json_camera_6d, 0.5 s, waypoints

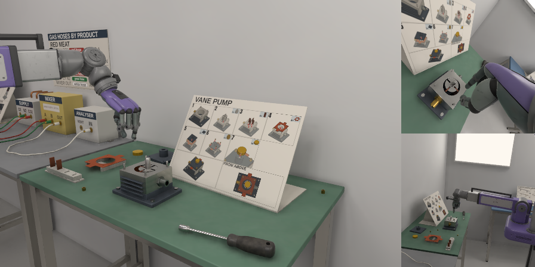R -209 2 926, -3 96 27, 90 14 -40, 4, tips 15 31 122, 16 65 122, 7 36 87, -9 32 78, -18 32 69. Base. Camera 1235, -1 -97 -25
{"arm": {"position": [-0.209, 0.002, 0.926], "rotation": [0.426, -0.233, 0.874, 0.904, 0.136, -0.404], "gripper": 0.004, "thumb": [0.015, 0.031, 0.122], "index": [0.016, 0.065, 0.122], "middle": [0.007, 0.036, 0.087], "ring": [-0.009, 0.032, 0.078], "little": [-0.018, 0.032, 0.069]}, "base": [0.000, 0.000, 0.000]}

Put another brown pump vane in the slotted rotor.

{"arm": {"position": [-0.378, -0.006, 1.020], "rotation": [0.524, -0.213, 0.825, 0.852, 0.138, -0.505], "gripper": 0.005, "thumb": [0.015, 0.031, 0.122], "index": [0.015, 0.064, 0.123], "middle": [0.007, 0.036, 0.086], "ring": [-0.009, 0.031, 0.077], "little": [-0.018, 0.032, 0.070]}, "base": [0.000, 0.000, 0.000]}
